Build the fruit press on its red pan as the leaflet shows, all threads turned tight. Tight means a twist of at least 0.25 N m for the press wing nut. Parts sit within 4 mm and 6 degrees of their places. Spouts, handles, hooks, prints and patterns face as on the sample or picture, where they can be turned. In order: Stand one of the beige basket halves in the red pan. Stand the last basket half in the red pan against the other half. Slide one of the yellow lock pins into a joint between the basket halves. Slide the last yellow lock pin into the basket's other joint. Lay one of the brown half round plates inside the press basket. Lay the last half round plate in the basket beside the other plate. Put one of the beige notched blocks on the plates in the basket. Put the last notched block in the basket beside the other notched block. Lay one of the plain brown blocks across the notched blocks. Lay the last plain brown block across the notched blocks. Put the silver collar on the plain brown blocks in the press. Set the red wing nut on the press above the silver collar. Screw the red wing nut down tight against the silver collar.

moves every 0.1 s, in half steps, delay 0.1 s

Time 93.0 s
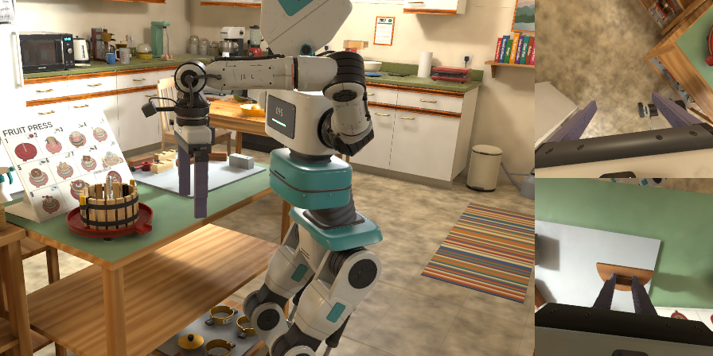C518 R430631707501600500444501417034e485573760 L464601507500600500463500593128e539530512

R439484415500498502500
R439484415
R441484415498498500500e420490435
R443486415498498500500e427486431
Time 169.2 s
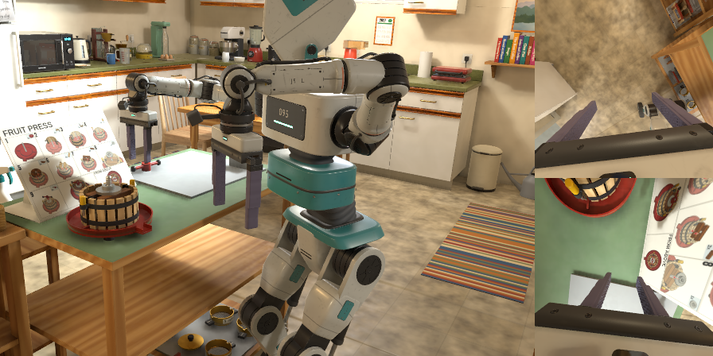C518 R393629687500600500414500550058e448573735 L487601495500600500448500585128e560531513

R490518606500506500500
R488520606500506500500
R486522606502506500500
R486524604502506500500
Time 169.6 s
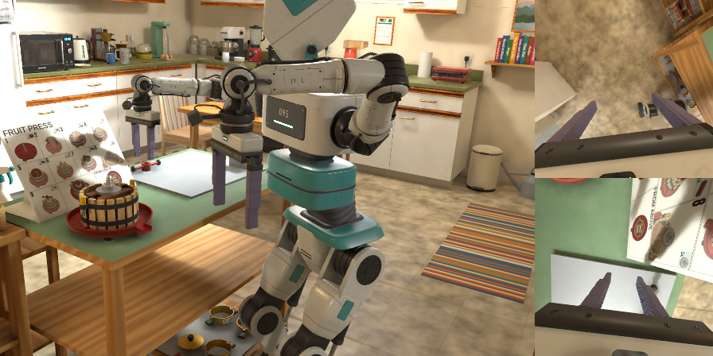C518 R391634711500600500416500554058e458573743 L487601495500600500448500585128e560531513

R484526602500506500500
R482528602500506500500
R480530594
R482530582502504502500
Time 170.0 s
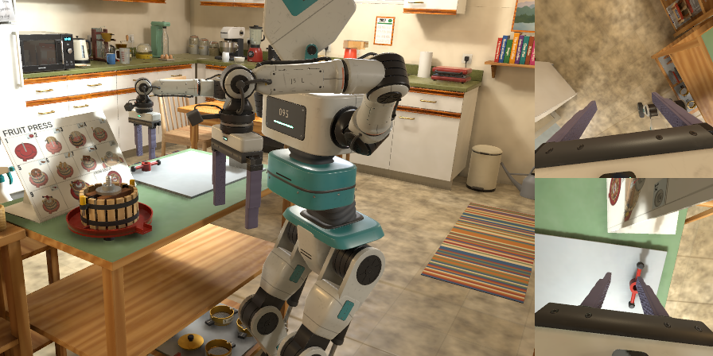C518 R388640733501600499419501558058e461572746 L487601495500600500448500585128e560531513

R486528556
R492524530
R496514512
hold
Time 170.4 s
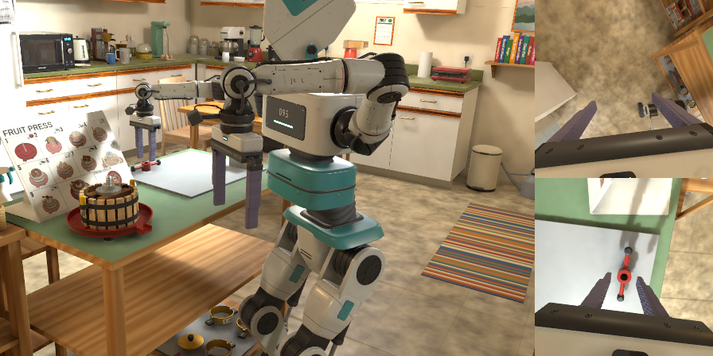C518 R385645744500600500419500559058e460573745 L487601495500600500448500585128e560531513

hold
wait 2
R498508498500502500500
R498518498
R500528498500502498500
